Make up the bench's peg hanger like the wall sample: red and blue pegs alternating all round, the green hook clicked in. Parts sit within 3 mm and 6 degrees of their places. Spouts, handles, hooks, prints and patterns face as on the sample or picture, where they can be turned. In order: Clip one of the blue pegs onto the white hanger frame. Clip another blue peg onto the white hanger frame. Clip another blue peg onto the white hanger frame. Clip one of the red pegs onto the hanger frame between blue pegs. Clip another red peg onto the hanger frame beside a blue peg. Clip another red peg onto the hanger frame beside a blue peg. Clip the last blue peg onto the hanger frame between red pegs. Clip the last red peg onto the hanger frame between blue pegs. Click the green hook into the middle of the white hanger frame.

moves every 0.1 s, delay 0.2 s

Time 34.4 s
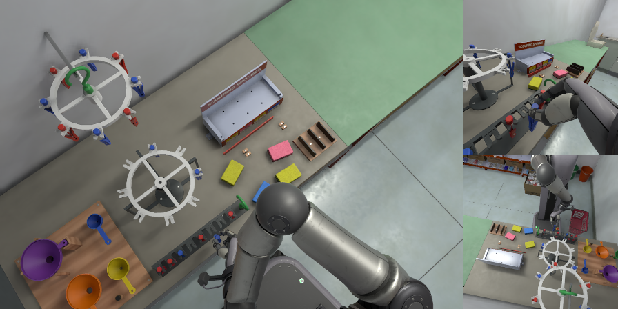C573 R488735264442574534551500586002t513529604i513551605m505537557r492535551e523647273

R474454512500481500500
R463458516500480500500
R453462520500478500500
R448466523500477500500
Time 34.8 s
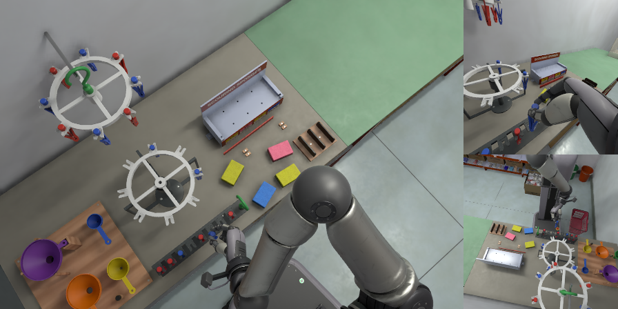C573 R483718266437575520531500595002t513529604i513551605m505537557r492535551e537634276

R443476525500477501500
R440485526501478501500
R437494527501478501500
R436499527501478500500
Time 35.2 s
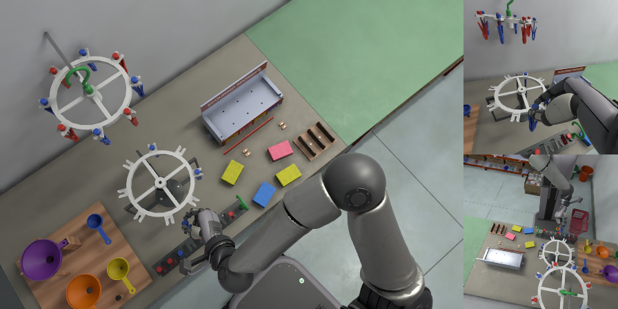C573 R466708273433575503505501600002t513529604i513551605m505537557r492535551e544633279

R436501527500477500500
R436502527500477500500
R437502527500478500500e474527502
R439502526500479500500
